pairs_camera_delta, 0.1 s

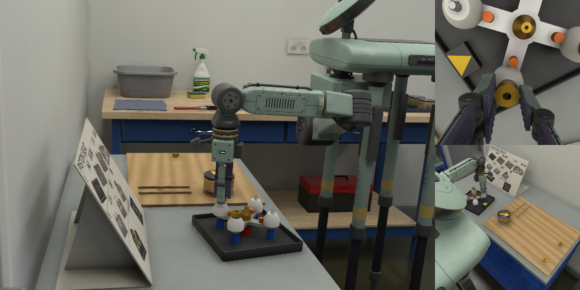R 11 123 1351, -5 97 26, -15 25 -96, 24. Base. Camera 1415, 5 -97 -25

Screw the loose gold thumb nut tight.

position x=+0 y=+0 z=+0 rotation rx=-1.2 ry=+22.7 rz=+5.9 grip=-7 | base forward=+0 left=+0 turn_left=+0.0
